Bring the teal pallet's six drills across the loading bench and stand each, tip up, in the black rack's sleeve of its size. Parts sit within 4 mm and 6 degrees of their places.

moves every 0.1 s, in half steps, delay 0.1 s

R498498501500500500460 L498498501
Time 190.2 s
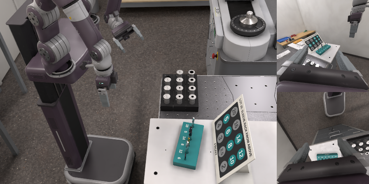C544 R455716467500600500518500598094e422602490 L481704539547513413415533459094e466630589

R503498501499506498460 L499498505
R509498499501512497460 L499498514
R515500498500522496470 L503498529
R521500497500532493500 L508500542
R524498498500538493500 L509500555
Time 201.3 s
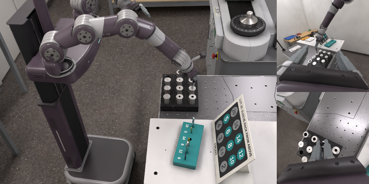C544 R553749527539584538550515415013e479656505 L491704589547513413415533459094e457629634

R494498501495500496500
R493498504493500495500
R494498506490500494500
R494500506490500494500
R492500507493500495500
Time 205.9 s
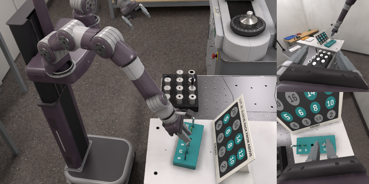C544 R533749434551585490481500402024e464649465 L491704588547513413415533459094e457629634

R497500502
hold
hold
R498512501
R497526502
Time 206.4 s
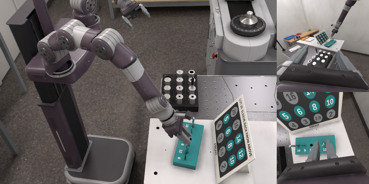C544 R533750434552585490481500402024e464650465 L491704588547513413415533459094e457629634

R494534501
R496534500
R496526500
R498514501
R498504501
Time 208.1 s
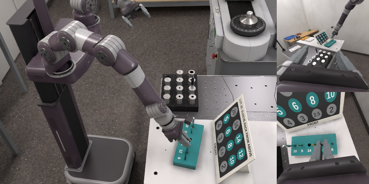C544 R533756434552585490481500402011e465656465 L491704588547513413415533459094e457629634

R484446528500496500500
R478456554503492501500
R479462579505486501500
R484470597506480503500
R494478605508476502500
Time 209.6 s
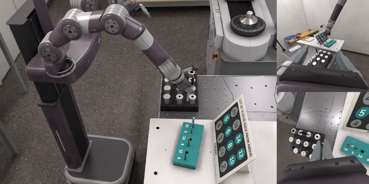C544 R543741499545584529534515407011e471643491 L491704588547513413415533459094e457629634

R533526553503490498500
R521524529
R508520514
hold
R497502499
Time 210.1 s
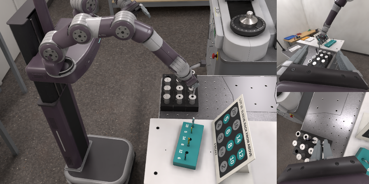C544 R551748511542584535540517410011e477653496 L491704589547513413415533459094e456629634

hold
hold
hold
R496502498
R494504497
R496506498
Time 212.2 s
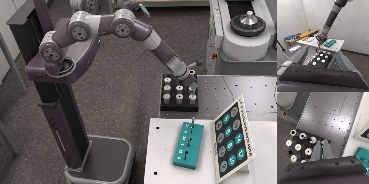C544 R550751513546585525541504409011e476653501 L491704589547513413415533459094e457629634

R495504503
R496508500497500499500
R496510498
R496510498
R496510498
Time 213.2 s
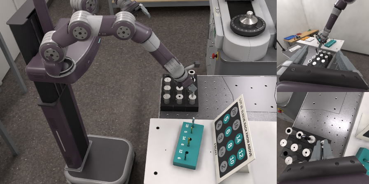C544 R550757514548585521541500409011e476657503 L491704589547513413415533459094e457629634

R496502498500500500511
hold
hold
hold
R497494499
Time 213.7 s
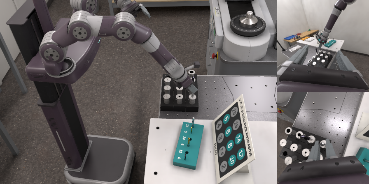C544 R550757514548585522541500409022e476657503 L491704588547513413415533459094e457629634

R494482497
R490466494
R487450482500502500500
R484440465500506500500
R488446435500514500500
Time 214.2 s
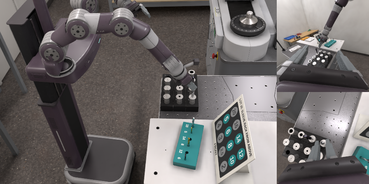C544 R548751513548585521540500409022e474651502 L491704589547513413415533459094e457629634

R490462407499520503500
R490482390499526503500
R490496386499530503500
R490510386499530503500
R489522393498526501500
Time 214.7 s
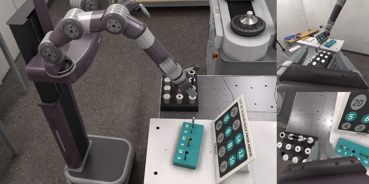C544 R545742489551586511522500402022e471643491 L491704588547513413415533459094e457629634

R489534414498520501500
R489540437500514500500
R492536463500508500500
R495526484
R498512497
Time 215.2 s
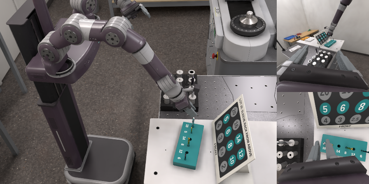C544 R543751469551586504506500400022e471650482 L491704588547513413415533459094e457629634

hold
hold
R497498499
R497502499
R499512498
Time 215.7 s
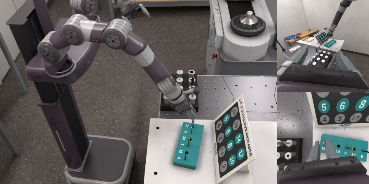C544 R543753469551586503506500400022e471651481 L491704588547513413415533459094e457629634

R502524499
R500532500
R498532501
R497526499
R497516499
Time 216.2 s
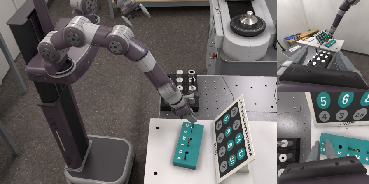C544 R544760469551586503506500400022e472658481 L491704588547513413415533459094e457629634

hold
R497500499
R497498499
R497498499500500500478
hold
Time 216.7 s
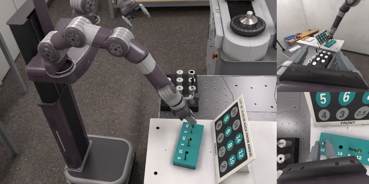C544 R544762469551586503506500400022e473660481 L491704588547513413415533459094e457629634

hold
hold
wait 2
R497486499
R497470499
R498452501
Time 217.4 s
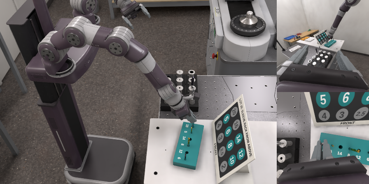C544 R544760469551586503506500400008e472659481 L491704588547513413415533459094e457629634

R497442506
R492442526503494501500
R487446549505488501500
R480456574509480504500
R475466593514474504500
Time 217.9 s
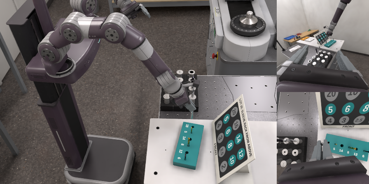C544 R543746476550586508511502401008e470646484 L491704588547513413415533459094e457629634

R474480603516470504500
R474492603517470506500
R475504600516472504500
R477514592514474504500
R480526574511480503500
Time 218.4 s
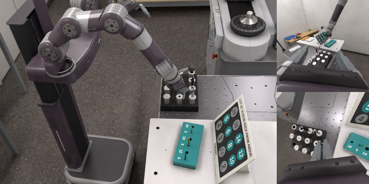C544 R537744503542585531535516408008e469642492 L491704588547513413415533459094e457629634

R484536553508488502500
R489532529
R493524511
R497510502
hold
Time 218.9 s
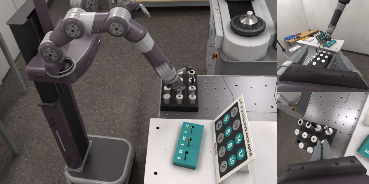C544 R535752513538585537542520412008e472648496 L491704589547513413415533459094e457629634

hold
hold
R498500501
R497504502
R497506502
R498506501
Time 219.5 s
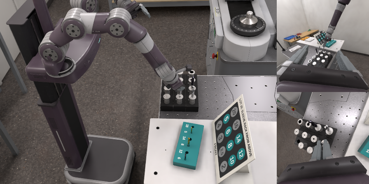C544 R535753513538585538542520412008e472649496 L491704589547513413415533459094e457629634

R499504498
hold
R498502497
R498502497
R498502497
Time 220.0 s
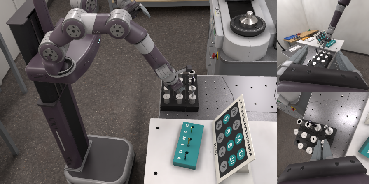C544 R535754513538584538542520412008e472650496 L491704589547513413415533459094e457629634

R498500497497500499500
R497498499494500497500
R495498503493500495500
R494498506490500494500
R494500506487500494500
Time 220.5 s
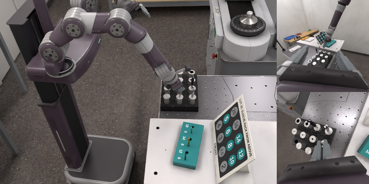C544 R535754514540585534542515411008e472650497 L491704588547513413415533459094e457629634

R492500507487500494500
R494500506490500494500
R494502506491500496500
R493504504491500496500
R493504504491500496500
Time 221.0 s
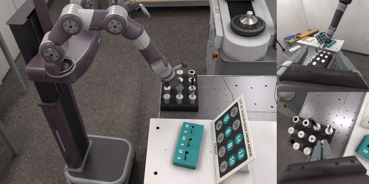C544 R534755516544586525543504410008e469649502 L491704589547513413415533459094e457629634

R495506503494500497500
R496508500
R495510499
R496512498
R496510498
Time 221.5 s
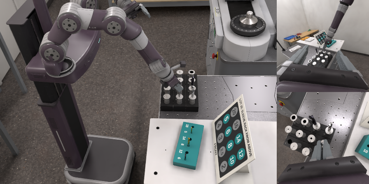C544 R534758516546586521543499410008e467652504 L491704589547513413415533459094e457629634

R496510498
R496508498
R495508499
hold
hold
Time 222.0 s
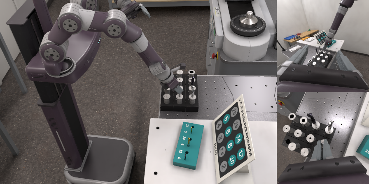C544 R534760516546586521543499410008e467654504 L491704589547513413415533459094e457629634

hold
R499498498500500500500
hold
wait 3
R496498498500500500511
hold
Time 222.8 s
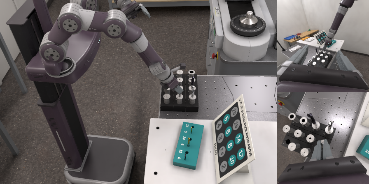C544 R534760516546586521543499410008e467654504 L491704589547513413415533459094e457629634

R497498499
hold
R495492499
R491478496
R489462485
R490448471500502500500
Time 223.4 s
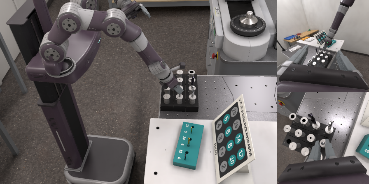C544 R533758516546586521543499410019e467652504 L491704589547513413415533459094e457629634

R495446447500508500500
R501456418500516500500
R507472397501522502500
R510482386501526502500
R509490384500530500500
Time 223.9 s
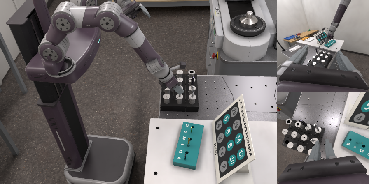C544 R533747500548586516533499406019e465642495 L491704589547513413415533459094e457629634

R508494382499532498500
R507498385499532498500
R507502385498532501500
R509508384498530501500
R508516387499526498500
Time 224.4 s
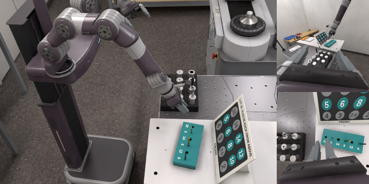C544 R535746468551586503505500400019e466642481 L490704588547513413415533459094e457629634

R507524397499522498500
R504530415499516498500
R502532443499510498500
R501528469
R499518491
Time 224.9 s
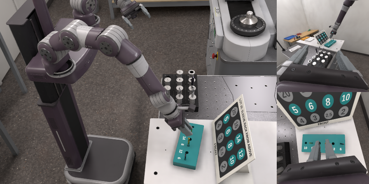C544 R536753444551586494488500401019e468651469 L491704588547514413415533459094e457629634

hold
hold
hold
hold
R496512500
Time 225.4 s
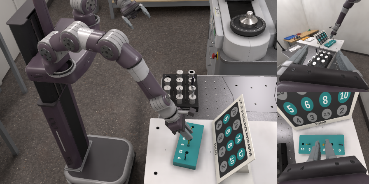C544 R536755443551586494488500401019e468653468 L491704588547513413415533459094e457629634

R494526501500502500500
R496534500
R496534500
R496526500500500500500
R497516499
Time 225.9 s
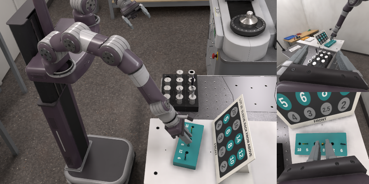C544 R536763443551586493487500401019e469659468 L491704588547513413415533459094e457629634

hold
R497500499
hold
R498498501500500500480
hold
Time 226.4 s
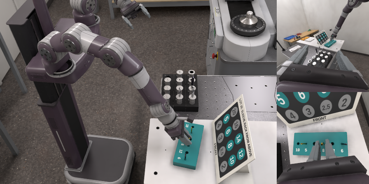C544 R536765443551586493487500401019e469662468 L491704588547513413415533459094e457629634

hold
hold
hold
hold
hold
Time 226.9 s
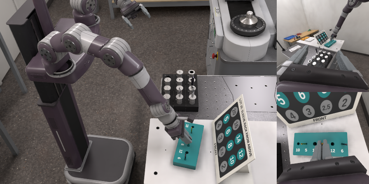C544 R536765443550586493487500401006e469662468 L491704588547513413415533459094e457629634

hold
R497484499
R497470499
R497454502
R496444509
R497440532503496501500
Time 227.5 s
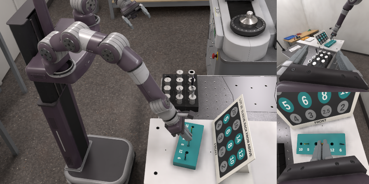C544 R536758443551586493487500401006e468657468 L491704588547513413415533459094e457629634

R496444558503490501500
R496450581505484501500
R496454597508482502500
R496460604509478504500
R496464604511476503500
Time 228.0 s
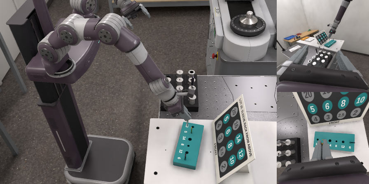C544 R536744462550586502498504400006e467642476 L491704588547513413415533459094e457629634

R497468606511474503500
R498472608511472503500
R498476608513470502500
R498480608513470502500
R497486610513472502500
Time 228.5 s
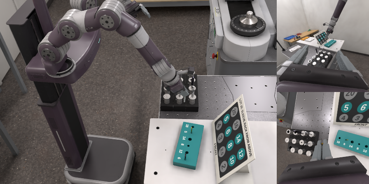C544 R536737490545586522523513404006e467635487 L491704588547513413415533459094e457629634

R497494610511472503500
R498506608511474503500
R497518606511476503500
R497536594510478501500
R497554578507482500500
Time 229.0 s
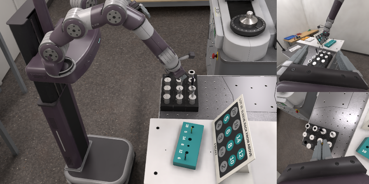C544 R537739519535585539544522413006e471637498 L491704589547513413415533459094e457629634

R496564553506486499500
R495562528504492500500
R497544511
R497528502502498499500
R496514500
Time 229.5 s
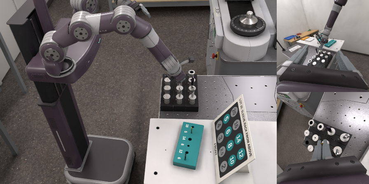C544 R537753529531583545551525418006e476650503 L491704588547513413415533459094e457629634

hold
hold
hold
R499500498
R499506498
R499508498
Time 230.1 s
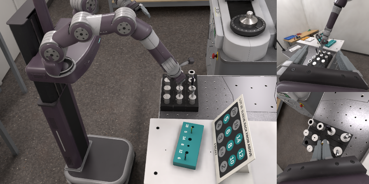C544 R537754529531583546552525418006e477652503 L491704589547513413415533459094e457629634

R498506497
R498502497
R498502497
R499502498
R500500496
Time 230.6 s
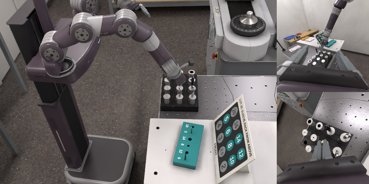C544 R537756529531583546552526418006e477654503 L491704589547513413415533459094e457629634

R500500496
R498500497499500498500
R496500500495500496500
R495498503490500494500
R493498504486500492500
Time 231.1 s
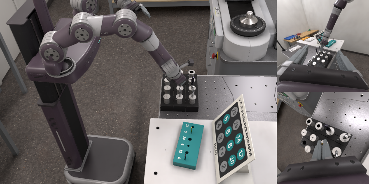C544 R537757529533584544552523418006e477654503 L491704588547513413415533459094e457629634

R493498504486500492500
R492500507488500491500
R491500505489500493500
R493502504489500493500
R495502503489500493500
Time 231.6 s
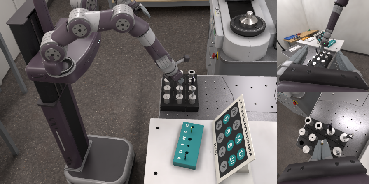C544 R536757531539586534553509416006e475652508 L491704589547513413415533459094e457629634

R493502504489500493500
R492506502490500494500
R494508501
R496510500
R496510498
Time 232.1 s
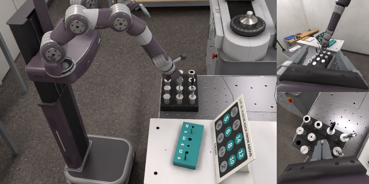C544 R536759532543586527553500415006e472653512 L491704589547513413415533459094e457629634

R496510498
R496508498
R496508498
R496510498
R496508498
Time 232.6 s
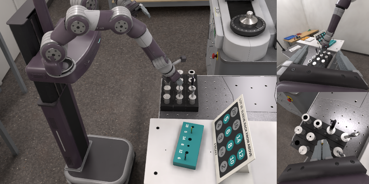C544 R536762532543586527553500415006e472656512 L491704589547513413415533459094e457629634

hold
hold
R497502499500500500513
hold
hold
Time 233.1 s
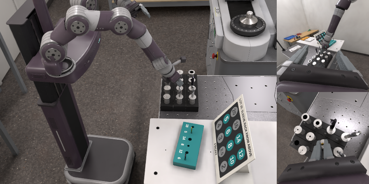C544 R536763532543586527553500415020e472657512 L491704589547513413415533459094e457629634

hold
R495492499
R493478495
R490464490
R488446475500502500500
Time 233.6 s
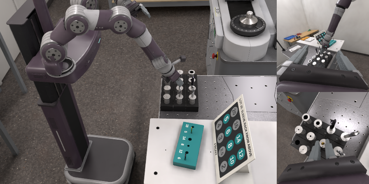C544 R535760531543586527553500415019e472655512 L491704589547513413415533459094e457629634

R488438456500506500500
R493444428500512500500
R495458404500518500500
R497468391500522500500
R498478388498524501500
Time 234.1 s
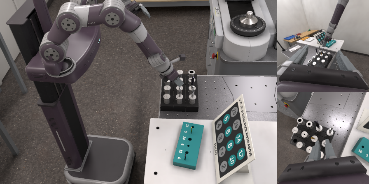C544 R533747514546586523544500410019e467642504 L491704589547513413415533459094e457629634

R499486387498526501500
R498490385500528500500
R498492385499530498500
R497494384499532498500
R496498385500530500500
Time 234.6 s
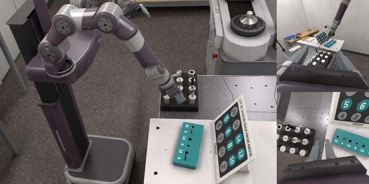C544 R533744484551586510521500402019e465639489 L491704588547513413415533459094e457629634

R496502385500530500500
R497506386497530499500
R497508386497530499500
R497510386499528498500
R498516388499526498500
